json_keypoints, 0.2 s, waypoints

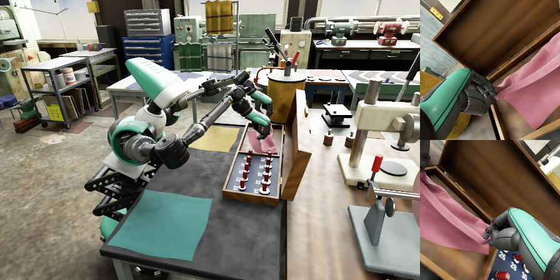R 665 -116 78, 6 0 -100, 100 8 6, 0, tips 16 68 111, 22 46 121, 5 40 117, -10 43 56, -22 42 51. L 682 98 78, 8 -1 -100, -98 15 -8, 0, tips 15 -47 121, 23 -55 125, 6 -53 124, -10 -43 56, -22 -42 51. Base. Camera 633 -1125 606, -16 87 -47, 99 16 -3
{"right": {"points": [658.3, -115.6, 197.9, 655.1, -116.4, 77.6, 675.0, -114.9, 78.7], "thumb": [15.6, 68.0, 110.8], "index": [22.2, 46.0, 121.3], "middle": [5.0, 40.1, 116.9], "ring": [-10.2, 43.2, 56.1], "little": [-21.8, 41.7, 51.2]}, "left": {"points": [671.9, 99.5, 197.2, 671.9, 99.9, 76.8, 691.6, 96.9, 78.4], "thumb": [15.1, -47.1, 120.8], "index": [23.2, -55.0, 125.1], "middle": [6.2, -52.8, 123.9], "ring": [-10.2, -43.4, 55.6], "little": [-21.9, -41.9, 50.6]}, "base": [0.0, 0.0, 0.000]}

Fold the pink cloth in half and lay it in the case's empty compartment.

{"right": {"points": [659.1, -115.3, 204.2, 655.2, -116.5, 83.9, 675.1, -114.9, 84.9], "thumb": [19.3, 74.0, 106.4], "index": [20.1, 37.7, 116.9], "middle": [5.2, 40.3, 116.1], "ring": [-9.9, 42.1, 56.0], "little": [-21.0, 41.0, 51.2]}, "left": {"points": [672.6, 98.9, 202.7, 671.3, 99.9, 82.3, 691.0, 96.9, 83.8], "thumb": [19.8, -75.8, 103.6], "index": [19.2, -34.2, 114.9], "middle": [4.5, -36.7, 113.8], "ring": [-10.2, -43.0, 55.7], "little": [-21.1, -40.6, 51.7]}, "base": [0.1, -0.4, 0.000]}
